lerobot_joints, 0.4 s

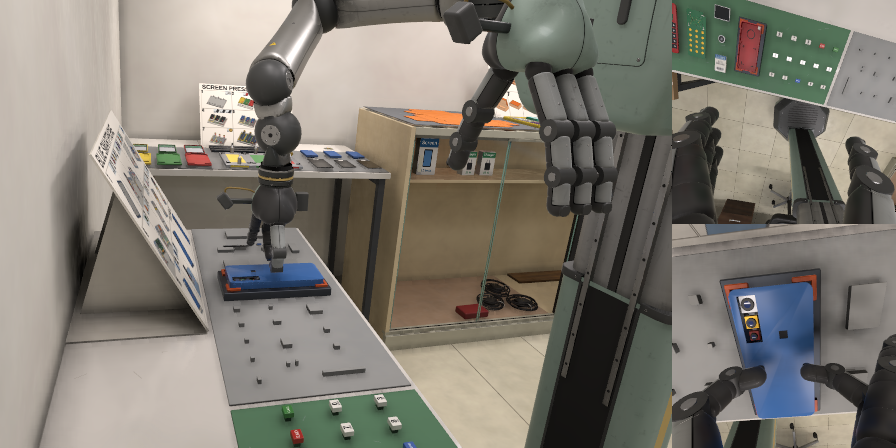R joints 81 56 -113 108 -62 -14 -120, 430 -307 904, -1 0 -100, -18 -98 0, 31, tips 0 -26 129, 23 100 132, 0 23 130, -23 100 132. L joints 138 40 -126 131 -65 25 -95, 408 197 1191, 0 0 -100, 0 -100 0, 126, tips 0 76 145, 23 -74 147, 0 -74 147, -23 -74 147. Torso joints 879. Base. Camera 769 556 1282, -45 -84 -30, -89 44 9
{"right_j1.pos": 81.2, "right_j2.pos": 56.4, "right_j3.pos": -113.2, "right_j4.pos": 108.4, "right_j5.pos": -62.1, "right_j6.pos": -13.6, "right_j7.pos": -120.2, "right_grip.pos": 25, "right_thumb_x.pos": 0.0, "right_thumb_y.pos": -25.7, "right_thumb_z.pos": 128.7, "right_index_x.pos": 23.0, "right_index_y.pos": 99.7, "right_index_z.pos": 131.8, "right_middle_x.pos": 0.0, "right_middle_y.pos": 23.0, "right_middle_z.pos": 130.4, "right_ring_x.pos": -23.0, "right_ring_y.pos": 99.8, "right_ring_z.pos": 131.7, "left_j1.pos": 137.7, "left_j2.pos": 40.3, "left_j3.pos": -126.2, "left_j4.pos": 131.4, "left_j5.pos": -65.3, "left_j6.pos": 24.5, "left_j7.pos": -95.0, "left_grip.pos": 100, "left_thumb_x.pos": 0.0, "left_thumb_y.pos": 75.7, "left_thumb_z.pos": 144.9, "left_index_x.pos": 23.0, "left_index_y.pos": -74.1, "left_index_z.pos": 146.5, "left_middle_x.pos": 0.0, "left_middle_y.pos": -74.1, "left_middle_z.pos": 146.5, "left_ring_x.pos": -23.0, "left_ring_y.pos": -74.1, "left_ring_z.pos": 146.5, "t1.pos": 879.0, "forward.pos": 0.0, "left.pos": 0.0, "turn_left.pos": 0.0}

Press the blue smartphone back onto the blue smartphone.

{"right_j1.pos": 80.1, "right_j2.pos": 57.9, "right_j3.pos": -113.5, "right_j4.pos": 113.7, "right_j5.pos": -62.0, "right_j6.pos": -17.3, "right_j7.pos": -116.9, "right_grip.pos": 19, "right_thumb_x.pos": 0.0, "right_thumb_y.pos": -22.7, "right_thumb_z.pos": 128.7, "right_index_x.pos": 23.0, "right_index_y.pos": 102.4, "right_index_z.pos": 129.2, "right_middle_x.pos": 0.0, "right_middle_y.pos": 19.0, "right_middle_z.pos": 130.4, "right_ring_x.pos": -23.0, "right_ring_y.pos": 102.8, "right_ring_z.pos": 128.6, "left_j1.pos": 137.6, "left_j2.pos": 40.3, "left_j3.pos": -126.2, "left_j4.pos": 131.3, "left_j5.pos": -65.3, "left_j6.pos": 24.5, "left_j7.pos": -95.1, "left_grip.pos": 100, "left_thumb_x.pos": 0.0, "left_thumb_y.pos": 75.7, "left_thumb_z.pos": 144.9, "left_index_x.pos": 23.0, "left_index_y.pos": -74.1, "left_index_z.pos": 146.5, "left_middle_x.pos": 0.0, "left_middle_y.pos": -74.1, "left_middle_z.pos": 146.5, "left_ring_x.pos": -23.0, "left_ring_y.pos": -74.1, "left_ring_z.pos": 146.5, "t1.pos": 879.0, "forward.pos": 0.0, "left.pos": 0.0, "turn_left.pos": 0.0}
